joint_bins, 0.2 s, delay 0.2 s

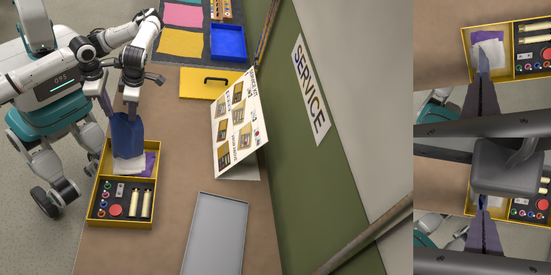R joints 129 13 -88 87 -58 93 -144, 394 24 276, 14 13 -98, 67 -74 0, 2. L joints 130 18 -103 74 -50 100 98, 452 76 262, -5 -5 -100, 67 -74 0, 2. Torso joints 238. Base. Camera 1079 -418 1131, -34 54 -77, 75 65 13

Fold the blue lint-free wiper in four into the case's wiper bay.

130 123 130 126 130 128 132 1 131 135 129 136 129 130 130 0 128 128 128 128
